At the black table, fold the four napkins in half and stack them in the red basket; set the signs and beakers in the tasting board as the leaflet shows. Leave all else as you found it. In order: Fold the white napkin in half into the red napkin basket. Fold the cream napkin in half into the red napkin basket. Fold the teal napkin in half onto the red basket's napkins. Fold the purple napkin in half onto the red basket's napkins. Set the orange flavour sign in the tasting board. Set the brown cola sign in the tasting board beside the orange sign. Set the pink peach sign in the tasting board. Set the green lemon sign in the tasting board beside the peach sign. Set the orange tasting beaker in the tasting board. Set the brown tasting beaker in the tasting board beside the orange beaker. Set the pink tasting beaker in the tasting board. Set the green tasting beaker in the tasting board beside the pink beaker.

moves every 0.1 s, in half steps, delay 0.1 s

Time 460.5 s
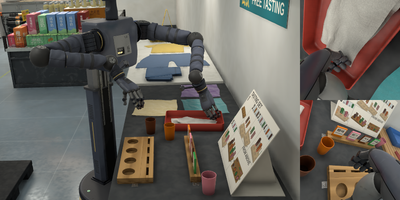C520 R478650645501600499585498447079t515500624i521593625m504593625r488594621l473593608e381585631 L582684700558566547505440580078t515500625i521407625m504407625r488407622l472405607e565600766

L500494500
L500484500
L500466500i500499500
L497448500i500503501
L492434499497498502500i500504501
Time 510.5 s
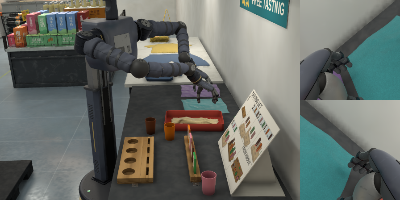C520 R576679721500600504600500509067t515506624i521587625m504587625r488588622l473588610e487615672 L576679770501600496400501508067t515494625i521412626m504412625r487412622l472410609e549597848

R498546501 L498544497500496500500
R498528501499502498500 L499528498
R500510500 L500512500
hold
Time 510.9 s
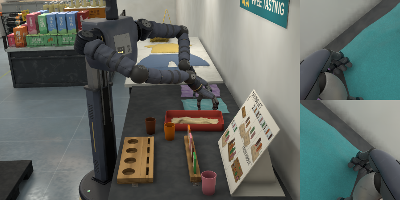C520 R577689722499600504600500507067t515506624i521587625m504587625r488588622l473588610e485622677 L576689770500600497400500504067t515494625i521412626m504412625r487412622l472410609e552602844

R500500500
hold
hold
R499506498 L499504498500498500500
R499514498 L499508498
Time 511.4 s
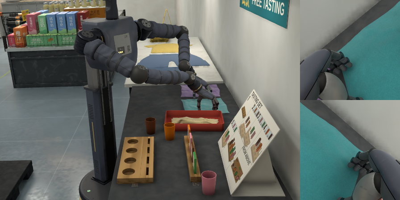C520 R577690722500600504600500507067t515506624i521587625m504587625r488588622l473588610e485623677 L576690770500600497400500505067t515494625i521412626m504412625r487412622l472410609e552602844

R500518500 L499508498
R500516500 L500506500
R497514500 L498508501
R496518498500502500500 L497508500
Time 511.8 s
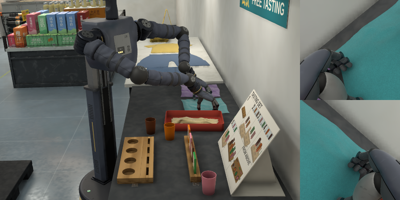C520 R577692722501600504600499507067t515506624i521587625m504587625r488588622l473588610e485624678 L576691770500600497400500504067t515494625i521412626m504412625r487412622l472410609e552603843

Rm501501501
R496514498
R499512498m501501501 L504504499
R499510498
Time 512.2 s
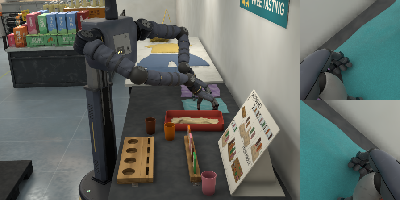C520 R577692722501600503600499506066t515506624i521587625m504587625r488588622l473588610e485624679 L576692770500600497400500504067t515494625i521412626m504413625r487412622l472410609e552604843

L502504499
R497510500m501502501 Lm501499501
L500506500
hold
Rm500502501
Lt500498500i500501500m500501500r500506500l500506500
Rt500505500i500496500m500497501r500496500l500499500 Lt500492500i500504500m500503500
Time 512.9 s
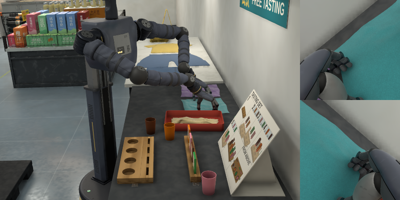C520 R577692722501600503600499506066t515506624i521587625m504587625r488588622l473588610e485624679 L576692770501600497400501503067t515494625i521412626m504413625r487412622l473410609e552604843

Rt500513500i500488500m500488500r500488500l500491500 Lt501482499i500509500m500505500
Ri500488500 L502506499t501471496i499514499m500509499r500502500l500501500
R497510500t500512500i500488500m501500500r500488500l499494499 Lt502470494i499515498m501512498r500504500l500503500
Rt501506500i500498500m500499500r500497500l499498499 Lt502475493i500515497m501516498r500509500l500509500
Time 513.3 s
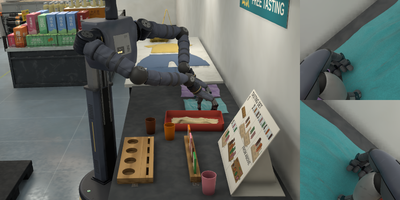C520 R577692722501600503600499506053t514512624i521576625m504582626r488577622l473579610e485624678 L576692770501600497400501504038t516474623i521424625m504417625r487418622l473416609e552604843

Rt502518498i500494499m500495499r500498500l500497499 Lt501484495i500513497m500516498r500512500l500512500
R500508497t503529494i500489497m500490499 Li500511498m500513499r500511500l500511500
R502502499t503532492i500486496m500488498r500498500l500497500 L503500500500500500500t498518507i500496503m500500502r500504500l500504500 B500500500
Rt502524492i500488497m500488498r500495500l500495500 Lt498513506i500494503m500497502r500505500l500504500
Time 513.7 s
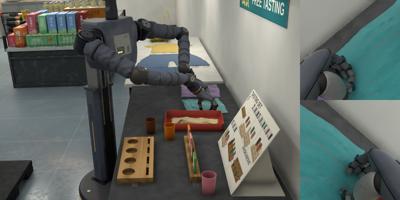C520 R577692722501600503600499506025t516532622i521565623m504579625r488574622l473576609e485624678 L576693770500600497400500504003t517454617i520440622m504434623r487431622l472429609e552604843

R498500501t501512496i500491498m500489498r500492500l500493500 L500500500t500498500i500501500m500500501r500505500l500504500
Rt500506499i499493499m500492499r500492500l500492500 Lt502478492i500510497m500504499l500504500
Rt500505499i499493499m500494500r500493500l500493500 Lt502478491i500512497m500506499r500503500l500503500
Rt498475507i500516503m500507503r500507500l500507500 Lt499522505i501488503m500495502r500492500l500493500
